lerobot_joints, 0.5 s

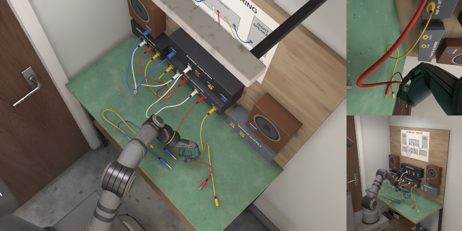R joints -19 40 6 92 113 -75 -104, 511 20 72, -29 -64 -71, 87 -49 9, 0, tips 15 32 90, 16 42 91, 6 38 52. Torso joints 538. Base. Camera 158 -264 1593, 26 29 -92, 74 -67 0
{"j1.pos": -19.3, "j2.pos": 40.2, "j3.pos": 6.3, "j4.pos": 92.0, "j5.pos": 113.1, "j6.pos": -75.3, "j7.pos": -104.2, "grip.pos": 0, "thumb_x.pos": 14.8, "thumb_y.pos": 31.6, "thumb_z.pos": 90.1, "index_x.pos": 16.1, "index_y.pos": 42.3, "index_z.pos": 91.1, "middle_x.pos": 5.7, "middle_y.pos": 38.1, "middle_z.pos": 52.5, "t1.pos": 537.9, "forward.pos": 0.0, "left.pos": 0.0, "turn_left.pos": 0.0}

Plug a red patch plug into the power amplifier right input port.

{"j1.pos": -17.4, "j2.pos": 46.4, "j3.pos": 8.4, "j4.pos": 87.4, "j5.pos": 115.9, "j6.pos": -70.9, "j7.pos": -103.7, "grip.pos": 0, "thumb_x.pos": 16.2, "thumb_y.pos": 46.1, "thumb_z.pos": 82.4, "index_x.pos": 19.3, "index_y.pos": 29.5, "index_z.pos": 82.1, "middle_x.pos": 5.7, "middle_y.pos": 37.7, "middle_z.pos": 52.7, "t1.pos": 538.0, "forward.pos": -0.1, "left.pos": -0.2, "turn_left.pos": 0.0}
